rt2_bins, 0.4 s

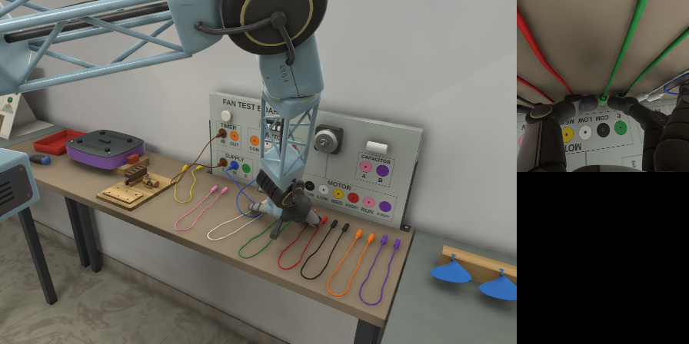R 705 -398 9, 68 1 -74, 15 98 15, 14, tips 0 -20 157, 30 125 157, 0 17 160, -30 125 157. Camera -171 -590 601, 84 29 -45, 34 -94 2

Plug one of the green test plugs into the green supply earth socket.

0 128 128 128 128 128 128 247 128 130 128 128 128 128 128 126 128 128 128 128
